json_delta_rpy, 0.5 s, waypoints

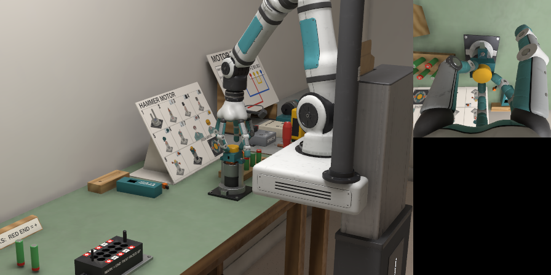R 407 -131 1006, 0 2 -100, 77 63 2, 37, tips 0 -26 146, 89 -29 145, 16 21 147, -16 21 146, -89 -29 145. Base. Camera -528 1589 1594, 49 -82 -27, -86 -52 0

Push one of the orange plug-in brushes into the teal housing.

{"arm": {"position": {"x": -0.1, "y": -0.1, "z": 0.5}, "grip": 0.31, "thumb": {"thumb_x": 0.0, "thumb_y": -6.0, "thumb_z": 0.9}, "index": {"index_x": 18.8, "index_y": -6.0, "index_z": -11.9}, "middle": {"middle_x": 3.3, "middle_y": 6.5, "middle_z": -0.3}, "ring": {"ring_x": -3.1, "ring_y": 5.2, "ring_z": 0.9}, "little": {"little_x": -18.8, "little_y": -6.0, "little_z": -11.9}}, "base": {"forward": 0.0, "left": 0.5, "turn_left": 0.0}}
